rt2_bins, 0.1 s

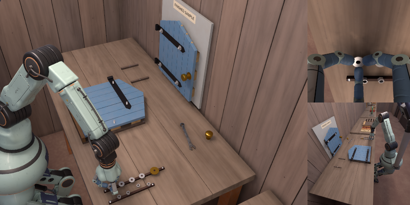R 234 -413 14, 0 0 -100, 87 -50 0, 17, tips 0 -18 132, 14 8 131, -14 8 132. Base. Camera 51 -1123 1070, 35 68 -65, 89 -45 2

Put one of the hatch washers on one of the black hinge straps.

0 128 130 136 128 128 128 228 128 128 128 128 128 128 128 128 128 128 128 128
